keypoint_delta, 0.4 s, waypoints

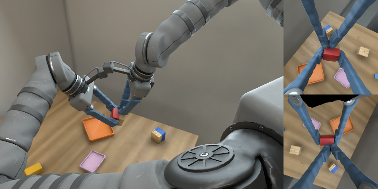R -46 480 589, -33 93 18, -19 -26 95, 2. L -80 504 582, 59 78 19, 4 22 -98, 38. Camera 672, 2 58 81, 100 -3 0

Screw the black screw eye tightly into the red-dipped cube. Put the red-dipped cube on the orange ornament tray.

R501500499498498504500501496 L499500500499492536502508463
